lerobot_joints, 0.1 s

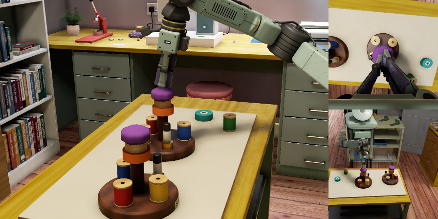R joints 49 112 -70 75 100 -104 -146, 806 -74 213, 21 -2 -98, -4 -100 1, 0. Torso joints 620. Base. Camera 562 1062 537, 20 -92 -33, -98 -20 -2
{"j1.pos": 48.9, "j2.pos": 111.9, "j3.pos": -69.9, "j4.pos": 75.5, "j5.pos": 100.1, "j6.pos": -104.2, "j7.pos": -146.1, "grip.pos": 0, "t1.pos": 619.6, "forward.pos": 0.0, "left.pos": 0.0, "turn_left.pos": 0.0}

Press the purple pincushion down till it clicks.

{"j1.pos": 48.9, "j2.pos": 111.7, "j3.pos": -70.0, "j4.pos": 75.7, "j5.pos": 100.1, "j6.pos": -104.1, "j7.pos": -146.1, "grip.pos": 0, "t1.pos": 620.2, "forward.pos": -0.1, "left.pos": -0.1, "turn_left.pos": 0.0}
